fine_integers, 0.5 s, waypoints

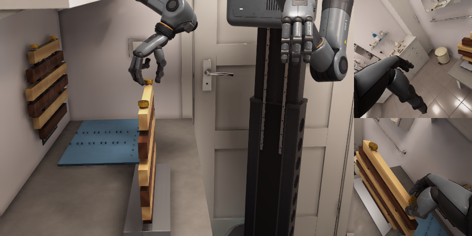R 510 -199 352, 0 1 -100, 83 -56 0, 34, tips 17 21 124, 26 72 125, 6 72 124, -13 40 66. L 510 217 464, 0 0 -100, -94 -33 0, 96, tips 17 13 122, 29 -106 123, 6 -107 125, -18 -107 121. Camera 1424 490 627, -79 -51 -33, -54 84 -2
51018,-19895,35242,-27705,-14708,-30,3432,1674,2127,12372,2580,7199,12475,560,7220,12448,-1311,4012,6586,50953,21656,46385,-25611,18170,44,9600,1693,1268,12195,2906,-10601,12348,560,-10693,12458,-1799,-10702,12099

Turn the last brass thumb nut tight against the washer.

50886,-20254,35263,-27721,-14672,-42,2447,1675,2629,12372,2580,6699,12475,560,6709,12447,-1330,4013,6640,50909,21595,46415,-25612,18158,41,9600,1693,1268,12195,2906,-10601,12348,560,-10693,12458,-1799,-10702,12099
